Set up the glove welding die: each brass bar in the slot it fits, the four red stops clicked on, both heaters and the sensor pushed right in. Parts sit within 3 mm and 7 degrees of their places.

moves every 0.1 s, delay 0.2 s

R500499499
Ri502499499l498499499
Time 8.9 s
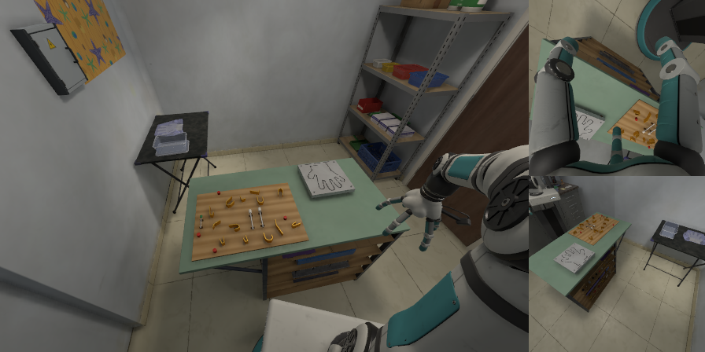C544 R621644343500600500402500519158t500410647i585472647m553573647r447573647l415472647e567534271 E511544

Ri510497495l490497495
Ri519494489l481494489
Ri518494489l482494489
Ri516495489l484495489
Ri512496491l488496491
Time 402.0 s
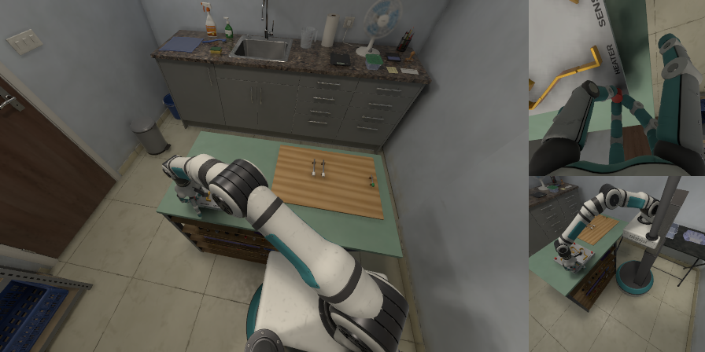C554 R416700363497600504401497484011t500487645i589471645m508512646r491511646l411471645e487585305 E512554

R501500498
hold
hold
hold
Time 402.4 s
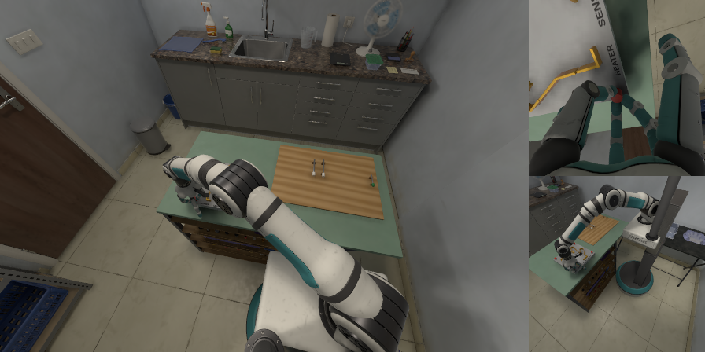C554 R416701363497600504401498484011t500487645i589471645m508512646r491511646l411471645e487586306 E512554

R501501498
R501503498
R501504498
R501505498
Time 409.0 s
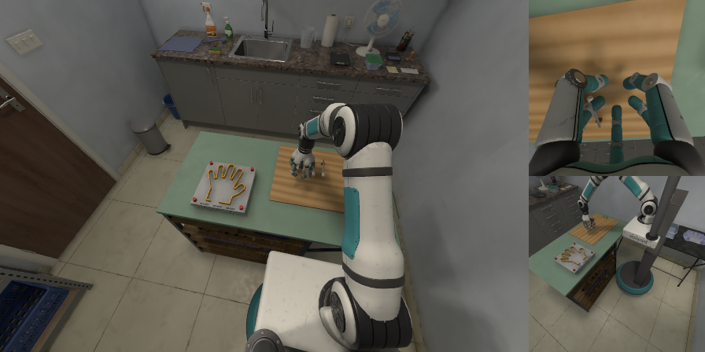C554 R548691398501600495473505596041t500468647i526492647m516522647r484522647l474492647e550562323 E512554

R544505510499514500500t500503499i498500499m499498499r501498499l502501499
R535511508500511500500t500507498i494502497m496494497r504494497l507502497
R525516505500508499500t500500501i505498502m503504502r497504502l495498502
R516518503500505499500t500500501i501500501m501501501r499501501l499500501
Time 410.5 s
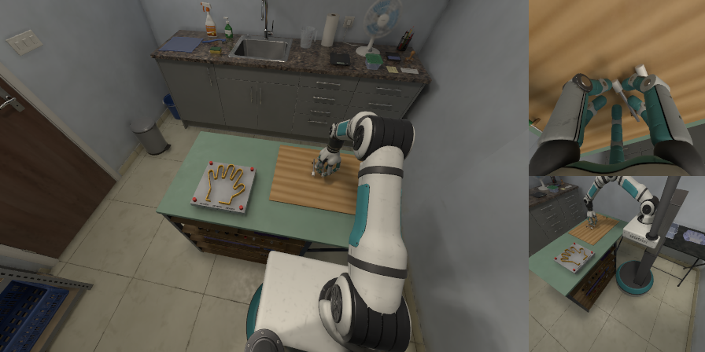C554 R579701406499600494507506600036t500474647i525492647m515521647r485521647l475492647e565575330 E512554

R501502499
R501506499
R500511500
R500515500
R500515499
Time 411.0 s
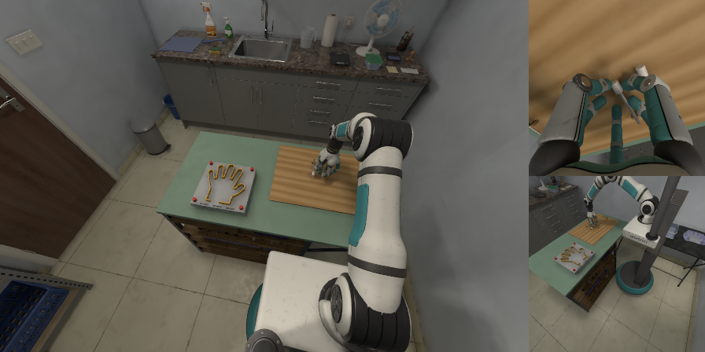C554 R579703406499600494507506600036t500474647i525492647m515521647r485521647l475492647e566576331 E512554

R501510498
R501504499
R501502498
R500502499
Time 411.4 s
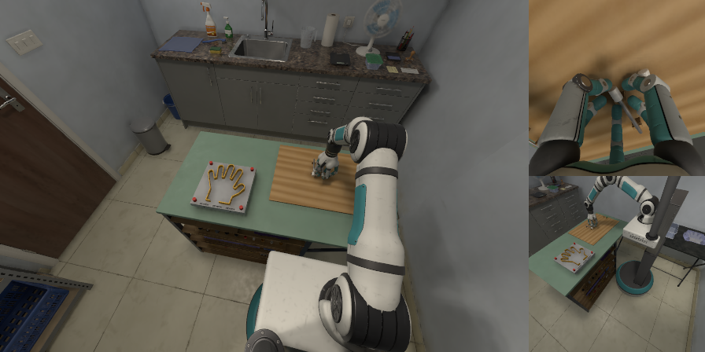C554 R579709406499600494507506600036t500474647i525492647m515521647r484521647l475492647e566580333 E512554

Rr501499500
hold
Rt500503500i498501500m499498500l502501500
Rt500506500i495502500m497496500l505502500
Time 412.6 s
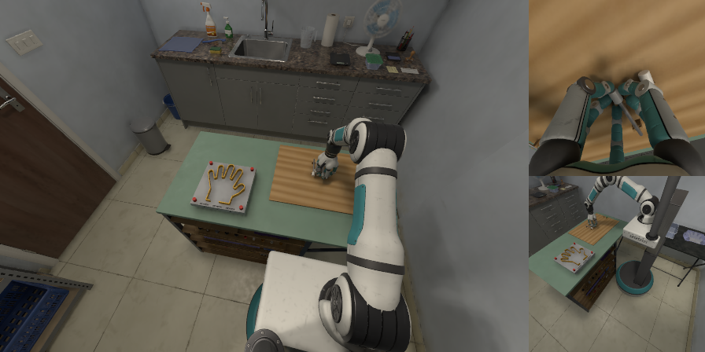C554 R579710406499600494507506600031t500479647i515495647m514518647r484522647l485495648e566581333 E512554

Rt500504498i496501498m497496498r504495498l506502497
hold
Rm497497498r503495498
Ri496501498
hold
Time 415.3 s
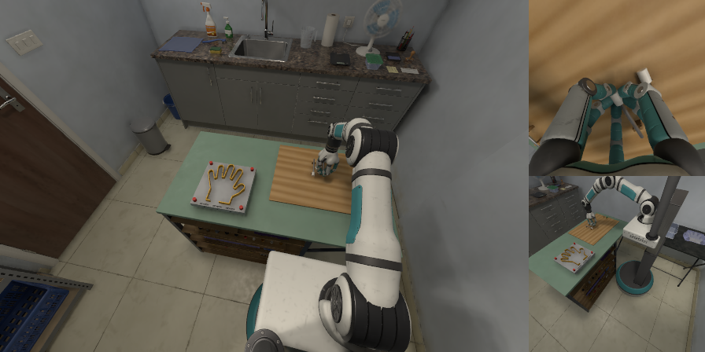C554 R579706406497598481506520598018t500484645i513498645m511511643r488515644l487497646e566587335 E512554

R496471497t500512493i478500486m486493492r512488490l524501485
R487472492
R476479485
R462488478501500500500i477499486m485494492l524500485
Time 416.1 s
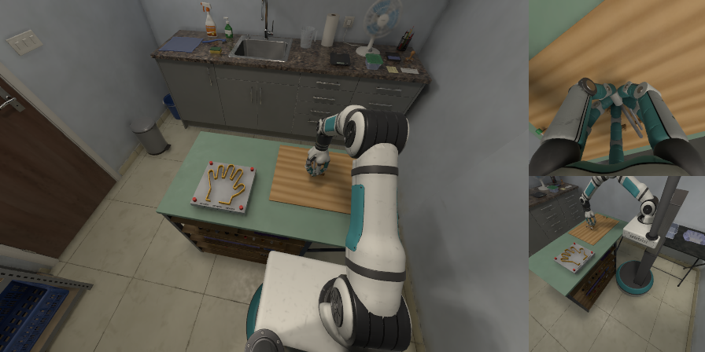C554 R559693396497598482507518598018t500483645i513497645m511511643r488514645l487497646e558569328 E512554

R443498468501500501500
R444499468501500501500
R444499468501500500500i477497485m484496493r514489490l525499484
R443499468501501500500
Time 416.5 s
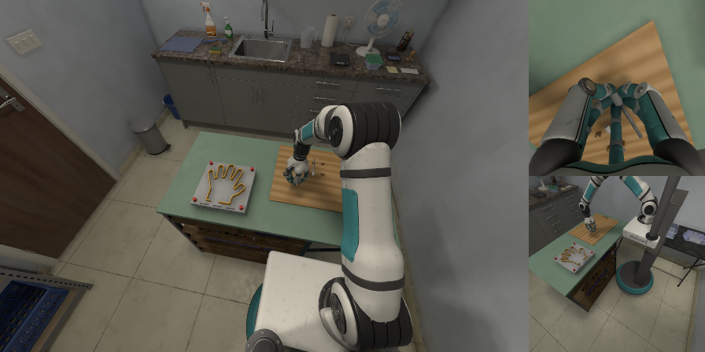C554 R533693382497599484507516599018t500483645i513497645m511511643r487514644l487496646e545559321 E512554

R443499468501501501500
R443498469501500501500
R443498469501500500500
R443499468501500500500t500513493i476496486m483497493l526498484
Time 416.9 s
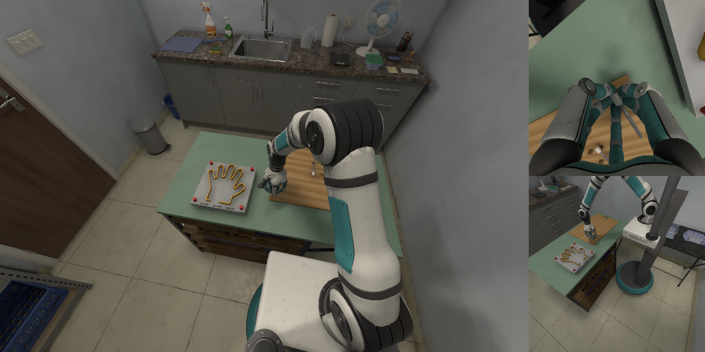C554 R508693368498599486507514599018t500483645i513497645m511511644r487514645l487496646e533554314 E512554

R444499468501500501500
R444499468501500501500
R443499468501500501500
R443499468501501500500i476496485m483498493r515490490l526498484
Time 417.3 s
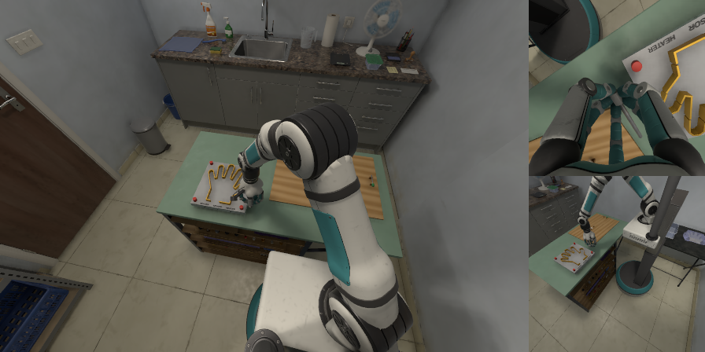C554 R482693354498599488507512599018t500483645i513497645m511511644r487514644l487496647e520553307 E512554

R444499468501501500500
R443499469502500501500
R444498469l526497483
R447498470501500501500
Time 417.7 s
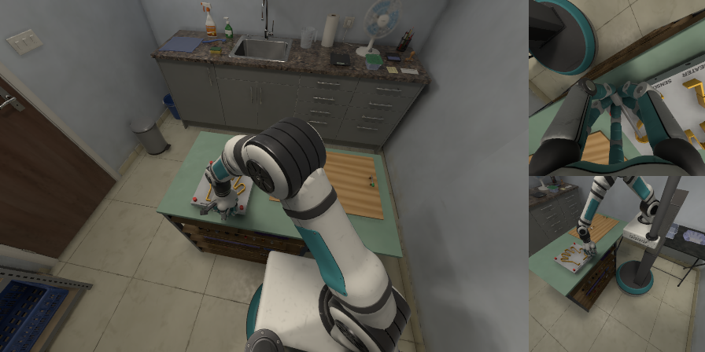C554 R457693340499599490508510599018t500483645i513497645m511511644r487514645l487496647e508554299 E512554

R451499472
R458499476501500500500
R465499480
R473501484
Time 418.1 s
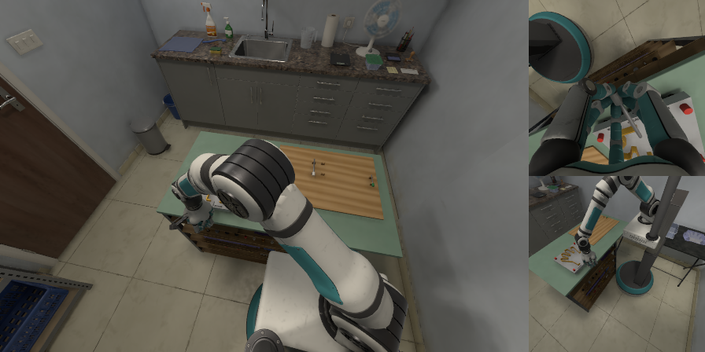C554 R434693328499600492508508599018t500483645i513497645m511511644r487514644l487496646e497559292 E512554

R481504489l527496483
R489511493
R494518496
R497521498
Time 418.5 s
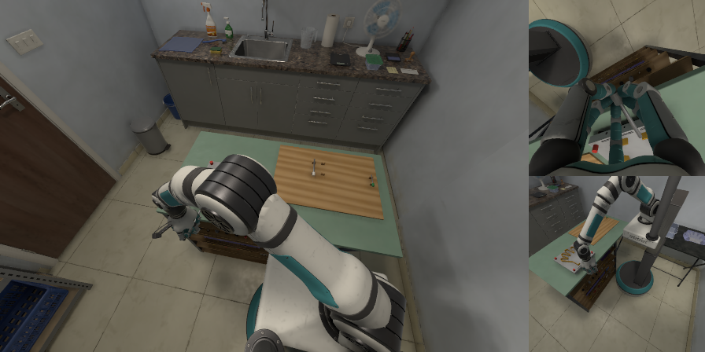C554 R423695322499600493508508599018t500483645i513497645m511511644r487514644l487496646e490563289 E512554

R500523499
R501522500
R501519500
R502513499r516491490
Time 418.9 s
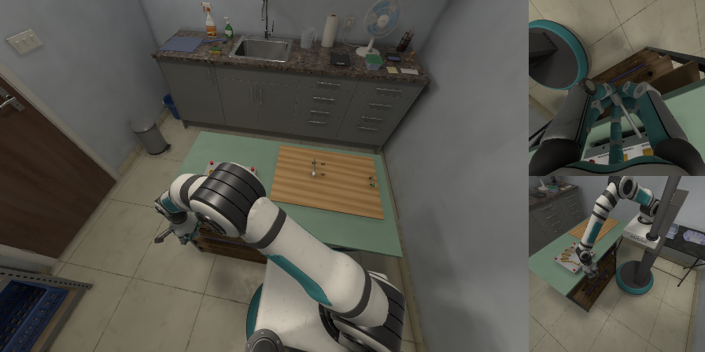C554 R421705321499600492508508599018t500483645i513497645m511511644r487514644l487495647e486569290 E512554

R502507499
hold
hold
hold
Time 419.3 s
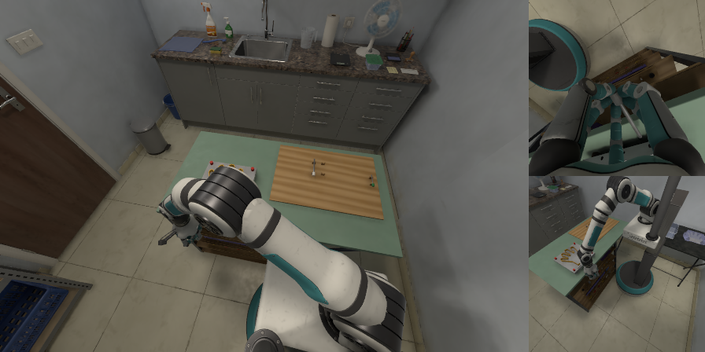C554 R422710321499600492508508599018t500483645i513497645m511511644r487514644l487495647e484574291 E512554

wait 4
R501499504501500500500
R502499509501499500500
R502499512500498500500
R502498514500497500500
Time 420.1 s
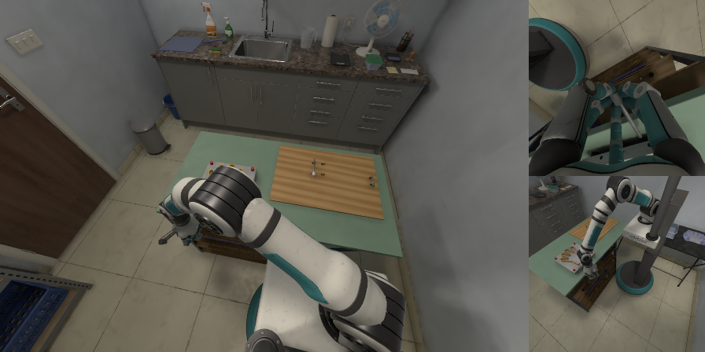C554 R422710322499600493508507599018t500483645i513497645m511511644r487514644l487495647e484574292 E512554

R502498512501498501500
R502499508
R502499503500499500500
R501499501
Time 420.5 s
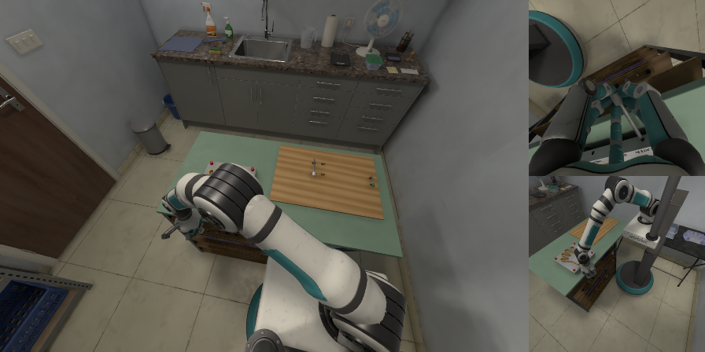C554 R422710328498600493505507600018t500483645i513497645m511511644r487514644l487495647e485575294 E512554

Rt500513493i476495485r517491489l527496482
hold
hold
R501499500
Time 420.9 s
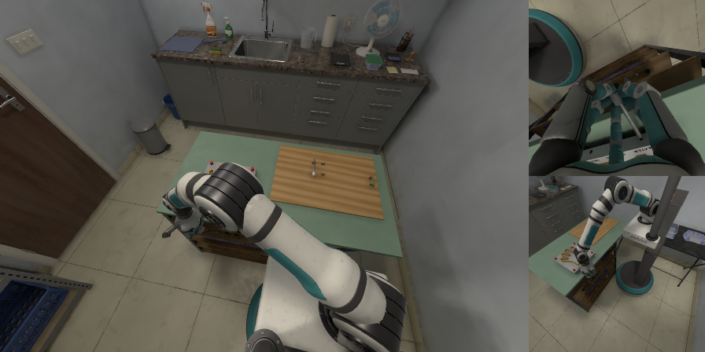C554 R422710329499600493504507600018t500483646i513497645m511511644r488514644l487495647e485575295 E512554

R502498501
R502498502
R502499502
R501499502t500512493l527498482
R501499502
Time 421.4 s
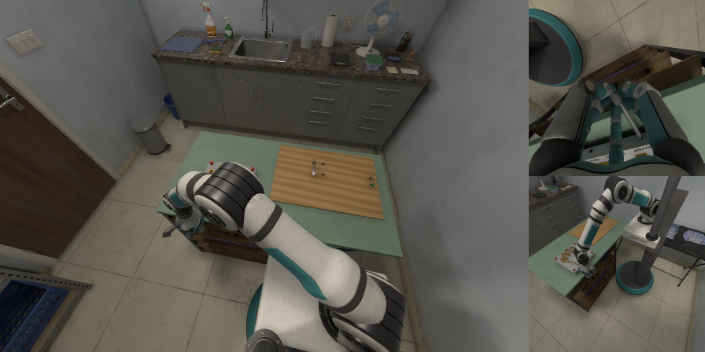C554 R422710329499600493504507600018t500483646i513497645m511511644r488514644l487494647e485575295 E512554

hold
hold
hold
R501499501
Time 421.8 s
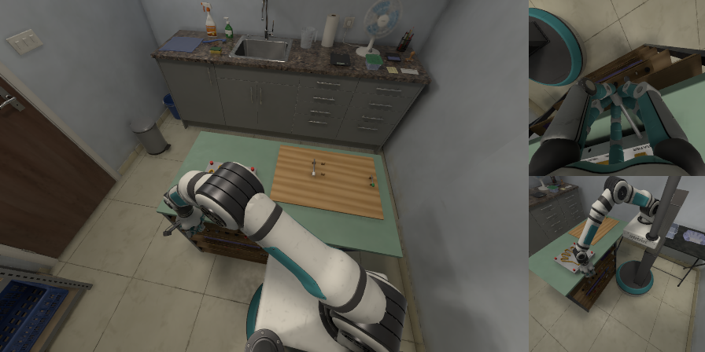C554 R423710330499600493504507600018t500483645i513497645m511511644r488514644l487494647e485576296 E512554

R502499502
R502499503l527499482
R501498502
hold
hold
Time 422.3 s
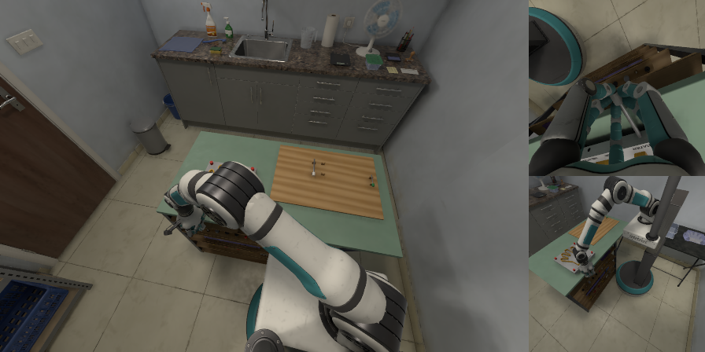C554 R423710331499600493504507600018t500483645i513497645m511511644r488514644l487494647e486576296 E512554

hold
R501499502t500519488i468499476m477491485r522484482l536504471
R502499504t500521486i465500473m475489483r523482479l538505467
R503499508501500500500i465500472r524481478l539505466
R504499513t500521486l538505468
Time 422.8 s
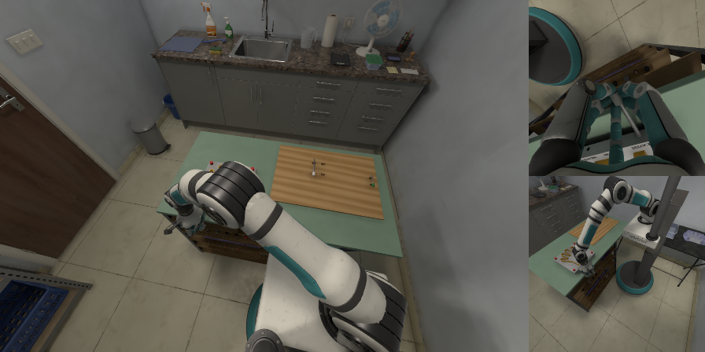C554 R423710332499600493504507600018t500483645i513497645m510511644r488514644l487494646e486576297 E512554

R504499515i465499473
R505498515500499500500
R505498514
R504499513
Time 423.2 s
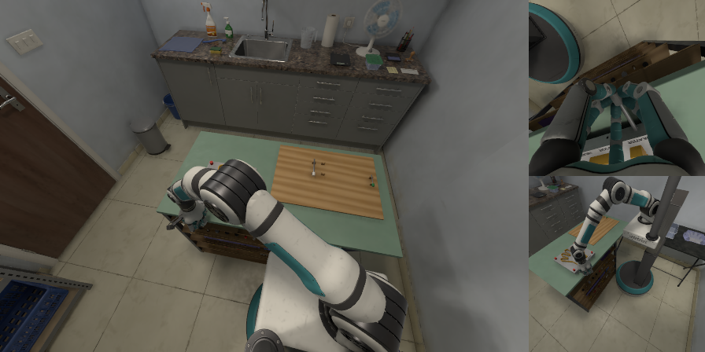C554 R424710337499600494504506600017t500484645i512497645m510511643r488514644l488494646e487577299 E512554

R503499510i465498472m475490484r524482479
R502499506t500516491i471501479m482489488r516483486l530506478
Rt500506497i490500495m494497497r507495496l511502494
R501498500t500499500i500500501m500501500r500501500l500499500
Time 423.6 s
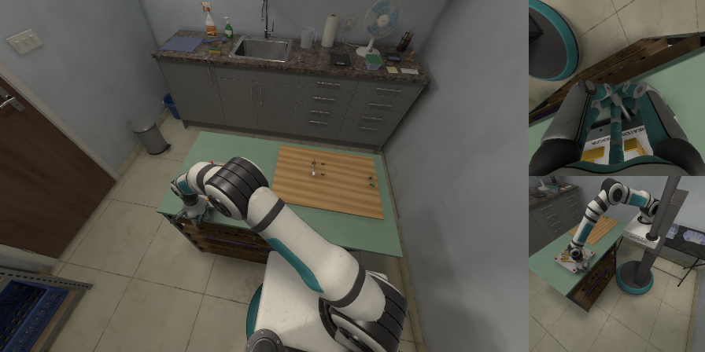C554 R425710343499600493503507600017t500484645i512497645m510511643r488514644l488494646e488579302 E512554

Ri501499500m500501500l500499500
Rt500499499r500500499l500499499
R501499499i500499499m500501499r500500499l500499499
R501499499501500500500t500498499i502498499m501503499r499502499l498499499
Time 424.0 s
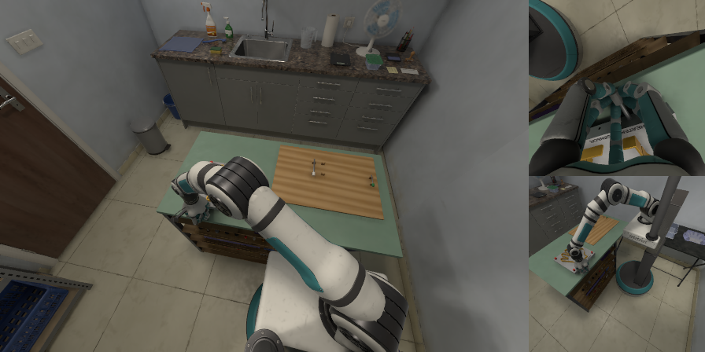C554 R426710344499600494503506600021t500482646i514497646m512512644r486515645l485494647e488579302 E512554

R501498499507501499500t500497500r499503500
R501496498514502498500i502498499m501503500l498499499
R501495496519503498500t500499500i502499500l499499500
R501495495522504497500t500499501i505498501m500502502r500502501l496499500
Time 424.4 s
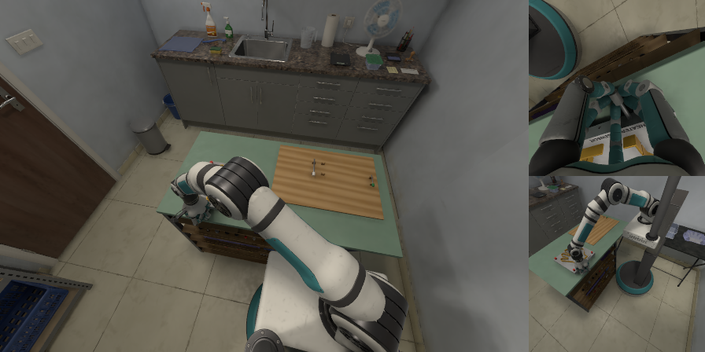C554 R426710344500600498504502600025t500480645i516496645m513514643r485516644l484494646e487578301 E512554

R500495495524505497500i506498502m500503503r500502502l494499501
R499495495524505497500t500498502
R500496494523504498500m501502502r501501502
R500497494523504497500r501500500
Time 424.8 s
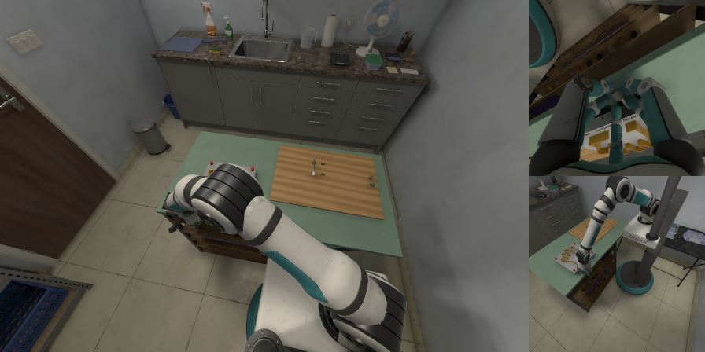C554 R426708344504596529509471595029t500478646i520494646m513517645r485519645l481493646e484573292 E512554

R500497496523504497500r501499500
R500497499518503498500m500501500
R501498503512502499500
R503498509
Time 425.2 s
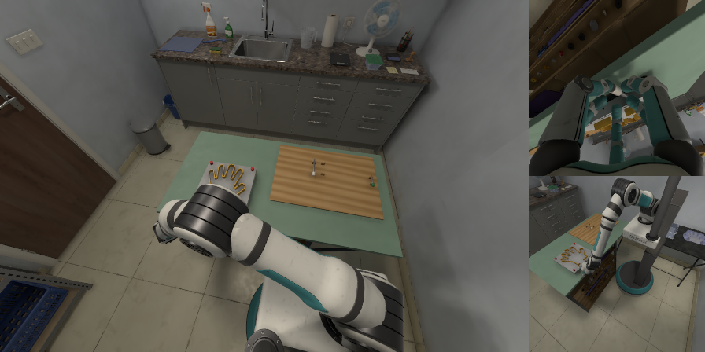C554 R426706343511580559513440579031t500476647i522493647m514519647r486520646l477492647e479576283 E512554

R504500512502501500500
R504499514
R504499513
R503499511
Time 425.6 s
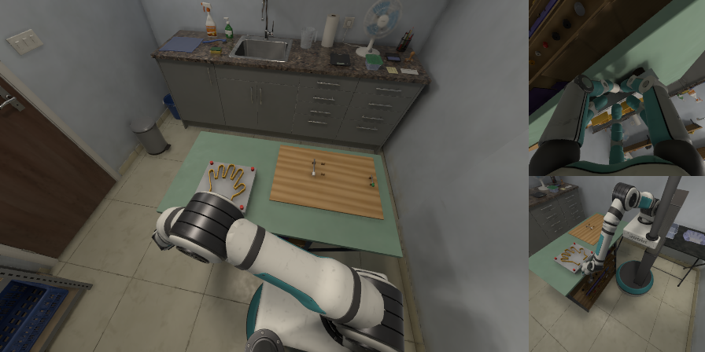C554 R426706347513573567514432572031t500476647i522493647m514519647r486519646l477492647e477579282 E512554

R503499509
R502499507
R502499505
hold
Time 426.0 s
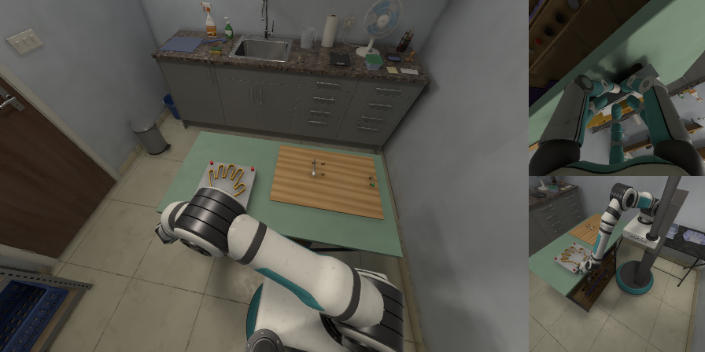C554 R427706352513573567514432572031t500476647i522493647m514519647r486519646l477492647e478580285 E512554

R501499501
hold
Rt500500499
hold
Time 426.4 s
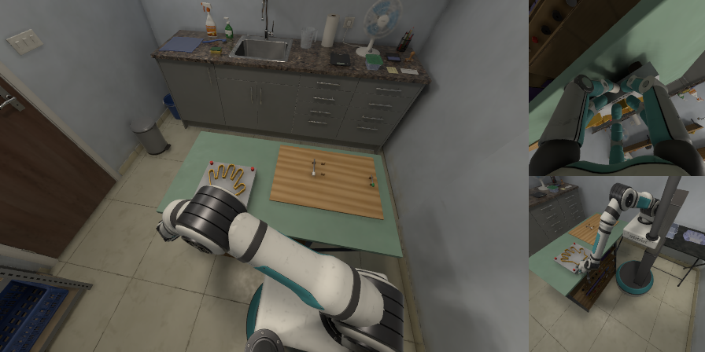C554 R427706353513573567514432572032t500476647i522493647m514519647r486519646l477492647e478580286 E512554

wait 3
R501499500
R501500501
Rt500501500
hold
R502499500
hold
R501499499
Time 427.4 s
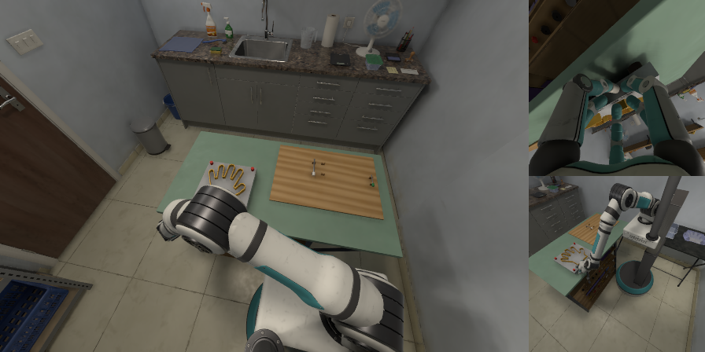C554 R427706354513573567514432572032t500476646i522493647m514519647r486519646l477492647e478580286 E512554

R500498497t500501500
R500495496t500499500i503499500m501502500r499502500l498500500
R501492497t500498500
R501484499i502499500
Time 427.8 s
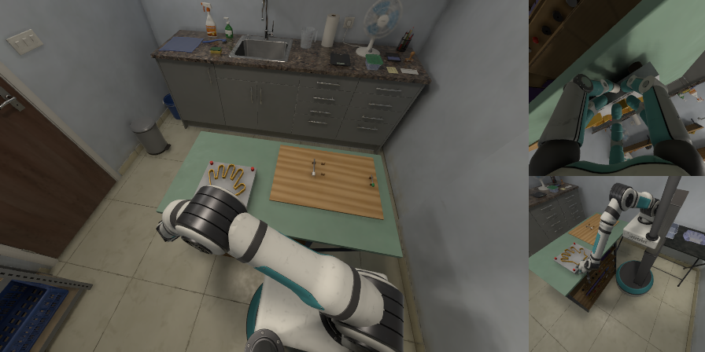C554 R427706353513573567514432572031t500476646i522493647m514519647r486519646l477492647e478580286 E512554

R501474500
R505472501
R512477504498499500500
R524486509496499500500
